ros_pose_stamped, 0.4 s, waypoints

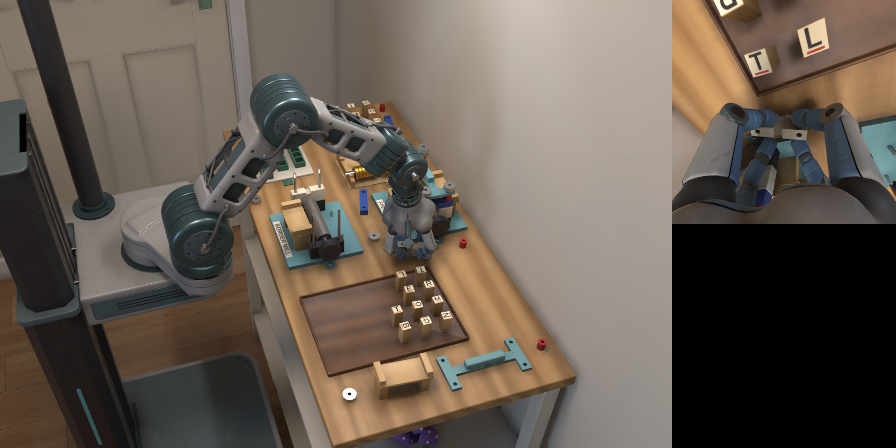R 577 -100 35, 18 12 -98, -40 92 3, 36, tips 0 -28 158, 28 0 158, 0 27 158, -28 0 158. Base. Camera 73 -1135 1141, 23 70 -68, 95 -31 0
pose: {position: {x: 0.5771, y: -0.0995, z: 0.0347}, orientation: {x: -0.201, y: 0.974, z: 0.038, w: 0.100}}
gripper: {position: 0.0359}
thumb: {thumb_x: 0.0000, thumb_y: -0.0276, thumb_z: 0.1576}
index: {index_x: 0.0276, index_y: 0.0000, index_z: 0.1576}
middle: {middle_x: 0.0000, middle_y: 0.0273, middle_z: 0.1578}
ring: {ring_x: -0.0280, ring_y: 0.0000, ring_z: 0.1576}
base: {forward: 0.0000, left: 0.0000, turn_left: 0.000}

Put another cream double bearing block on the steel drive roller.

pose: {position: {x: 0.5773, y: -0.0997, z: 0.0308}, orientation: {x: -0.201, y: 0.974, z: 0.038, w: 0.101}}
gripper: {position: 0.0121}
thumb: {thumb_x: 0.0000, thumb_y: -0.0148, thumb_z: 0.1524}
index: {index_x: 0.0088, index_y: 0.0000, index_z: 0.1495}
middle: {middle_x: 0.0000, middle_y: 0.0083, middle_z: 0.1497}
ring: {ring_x: -0.0091, ring_y: 0.0000, ring_z: 0.1494}
